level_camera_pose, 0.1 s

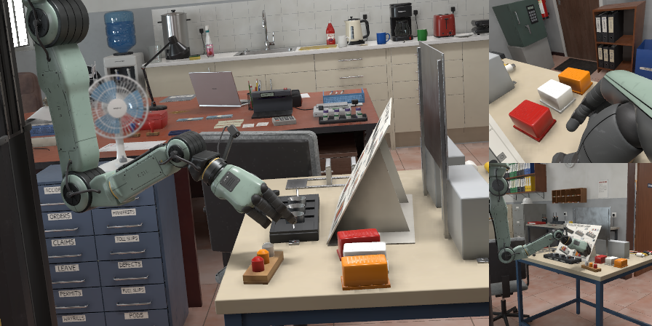R 47 466 1691, 68 71 20, 28 1 -96, 19, tips 20 29 148, 20 83 149, 8 52 89, -13 48 79. Base. Camera 557, -2 20 98, 100 9 0
R512616673568571520528501404019t500500500i500500500m500500500r500500500 B500500500

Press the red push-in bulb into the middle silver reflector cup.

R507615661569569520527501404022t499498500i499502500m501500500
